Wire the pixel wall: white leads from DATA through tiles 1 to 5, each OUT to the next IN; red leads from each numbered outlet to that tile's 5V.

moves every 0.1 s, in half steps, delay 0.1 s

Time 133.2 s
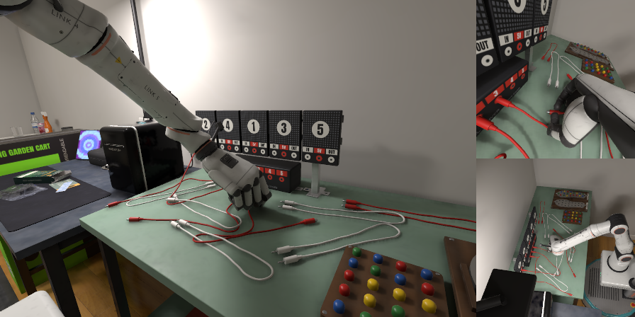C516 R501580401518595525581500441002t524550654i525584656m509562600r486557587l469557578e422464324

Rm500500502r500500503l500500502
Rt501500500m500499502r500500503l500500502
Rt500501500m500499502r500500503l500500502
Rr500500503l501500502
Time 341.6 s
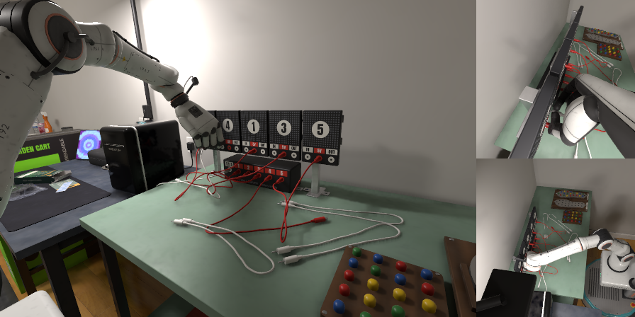C516 R469550462506589545576525441000t524554655i526579657m509565589r485562579l468560572e417477349

R501496508
R503496510t506525485i506475482
R505496511t506526484i506474481
R503496512i506473481
R505494513t505527483
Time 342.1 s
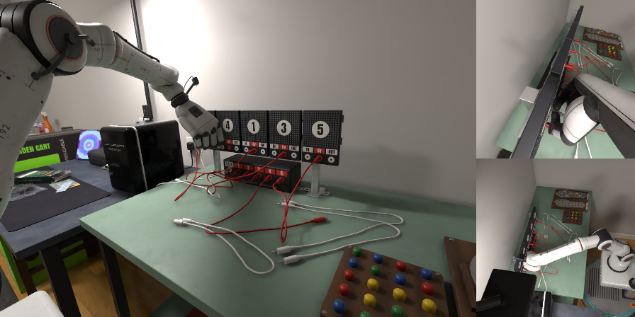C516 R469550462506589545576525440000t523554655i526579657m509565589r485562579l468560572e417478350

R505494513
R505494513
hold
hold
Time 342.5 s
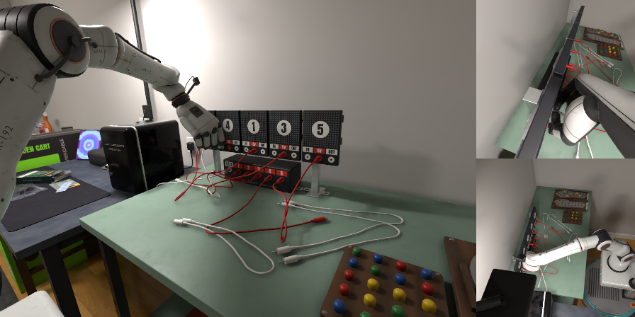C516 R469550463506589545576525440000t523555654i526579658m509565589r485562579l468560572e418479351

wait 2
R500492510
R501490513
hold
R502490514
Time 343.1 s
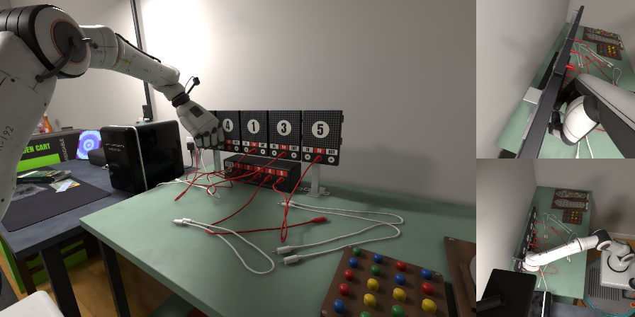C516 R469550463506589545576525440000t523555654i526580658m509565589r485562579l468560572e418479351

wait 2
R500496507t503514493i503485492
R498500499t500499500i500499500l500500501
R497500498i500501500l500500501
R496500499500498500500t500498500i500502500l501500500
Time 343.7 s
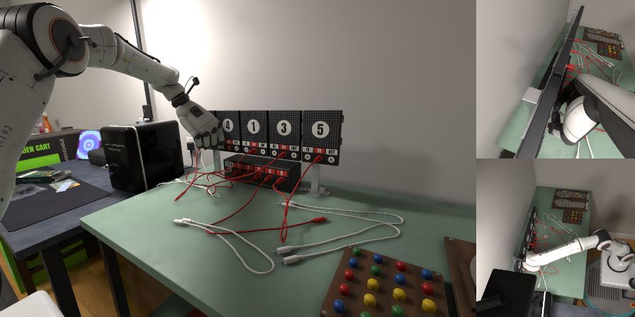C516 R469550463506589545576525440000t523555655i526580658m509565589r485562579l468560572e417478350

R496502499502498501500t500498500i500503500l501500500
R494502498t500497500i500503500
R491504496504498505500t500497500i499504500
R489504495504498508500m500498505r500499502l500499502
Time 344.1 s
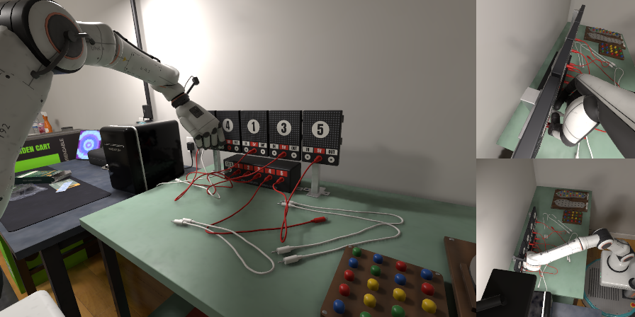C516 R469550463505588546577526441000t523552655i526583658m509565589r485562579l468560572e417477349

R491502491504498508500i500501499m500498507l500500503
R490502493505498506500t501499500m500499508r501496505l501497507
R492504494504498505500i500499499m500499506r501496505
R495502497502500504500m500500503r500497504
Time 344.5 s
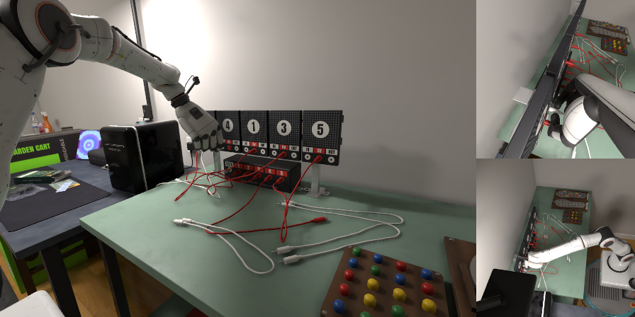C516 R467551461499587550576533444003t523550655i525585657m509563596r486560582l468559575e418474345

Rm500500502r500499503l501500502
Rr500500502l501500501
Ri500498500r500501502
R497502500
Rt501503500i500499500m499500506r500500507l501499505
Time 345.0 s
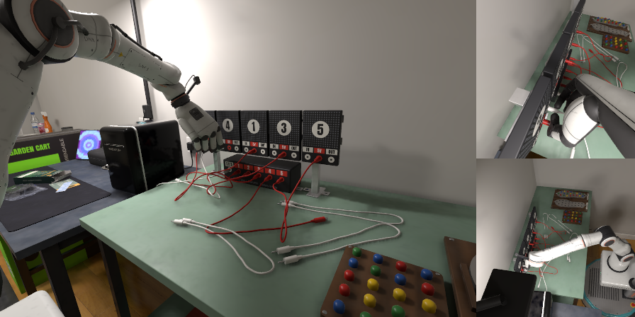C516 R466551461498586551575535444003t524550655i525585657m509562599r486557587l469556580e418474344

Rt501505500
hold
Rt500504500i500500499m500500502
Rt500503500
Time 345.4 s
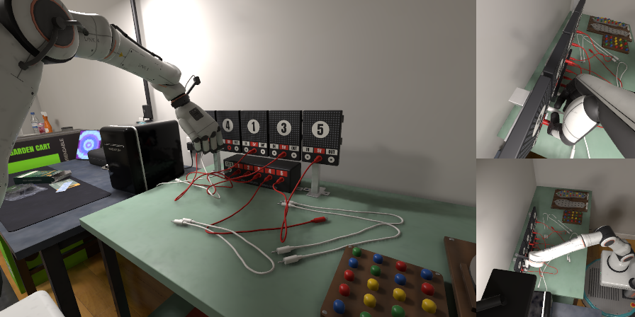C516 R466551461498586550575535444000t525553655i525585657m509562604r486557593l470555585e418474344

Rt500499499i500498499
Rt501508495i502488495m500500498r500500498l500500498
Rt502518489i504479489m500499495r500500496l501500496
Rt504525485i506474484
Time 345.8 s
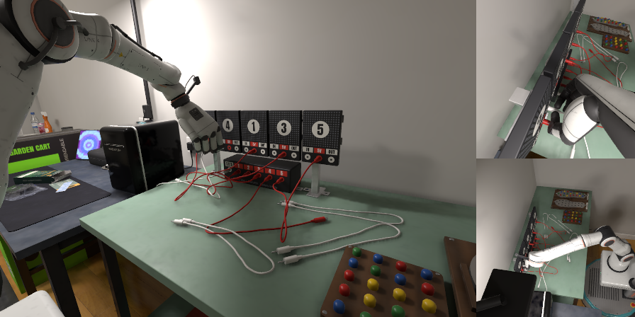C516 R466551461498586550575535444000t525555654i525585657m509562605r486557594l470555585e418474345

Ri505476485m500500495r500500496l501501496
Rt504525485i505476485m500500495r499500496l501501496
Rr499500496
Rm500500496r500501496l500501497
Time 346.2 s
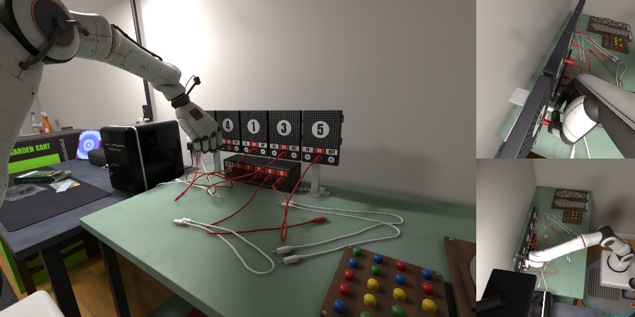C516 R466551461498586550575535444000t525557653i526581655m509561599r486557589l470556580e418474345

Rm500500496r500501496l500501497
R498498503
R499498504m500501496r500501496l500501497
R503496510
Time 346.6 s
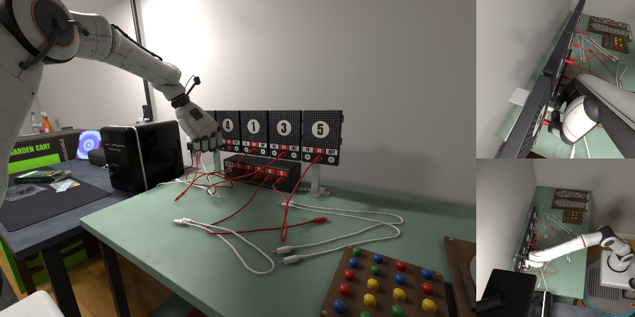C516 R466551461498586550575535444000t525557653i526581656m509561594r486558584l470557576e418474345

R505496513
R506496516m500502498r499502499l500501498
R506496519
hold
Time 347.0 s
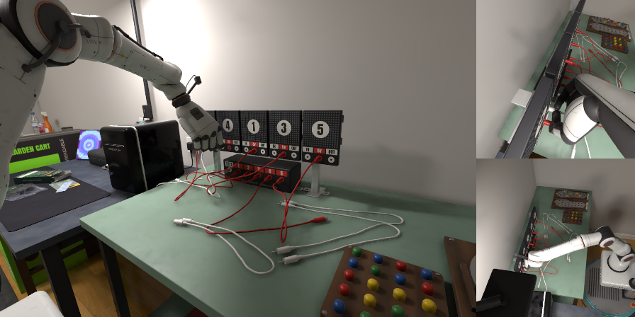C516 R467551461498587550574535443000t523557653i526582656m509563590r486559581l469559573e418475346

R504496515501496498500i505475485r500502499
hold
hold
R500498510
R499498504
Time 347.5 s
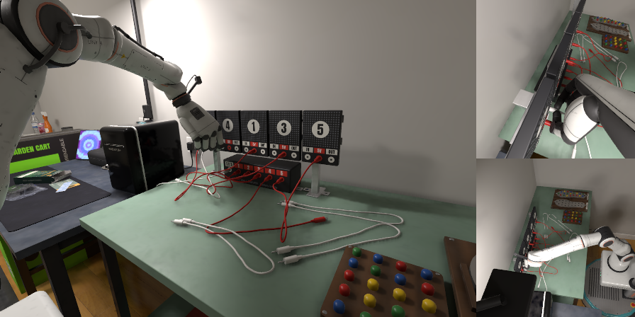C516 R467551462498586550574535443000t521558653i526582656m509564589r486561579l469559572e418475346

R497498500
R496500499
R498500503
R501500506
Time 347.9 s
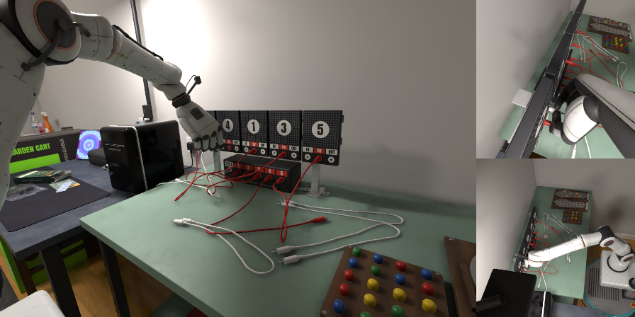C516 R467551462498586551575535444000t522557653i526582656m509564589r486561579l469559572e418474345

R501500508
hold
hold
Rt503513493i502486493
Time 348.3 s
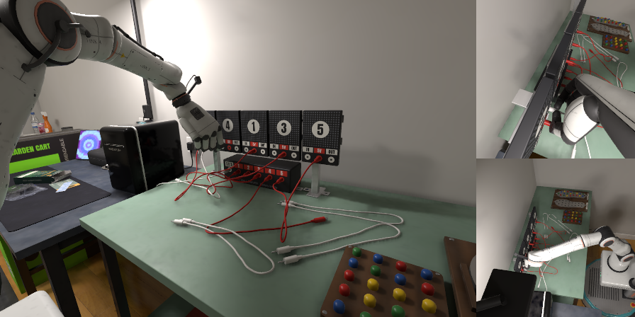C516 R467551462498586550575535444000t522557653i526582656m509564589r486561579l469559572e418475346

Rt500501500i500499500
Rt500499500i500501500
Rt500498500i500501500
Rt500497500i500501500
R497502500i500501500
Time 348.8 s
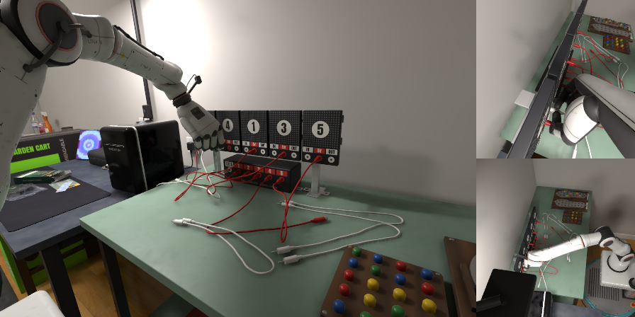C516 R468551462498586551575535444000t522556653i525584656m509564589r486561579l469559572e418475346

Rt501498500i500501500
hold
Ri500501500
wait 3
R496500499
R495496497i500499500
R490488490
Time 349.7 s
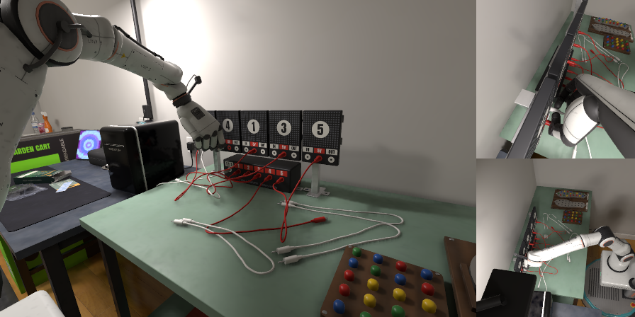C516 R467551462497586551576535444000t522553653i525586656m509564589r486561579l469559572e418475346

R484478481r501500500l499500500
R478472469
R473466456500498497500t500499500m500499502r500499501l500499501
R478470438499490492500t501497501i500499500m500499508r499496504l502498505
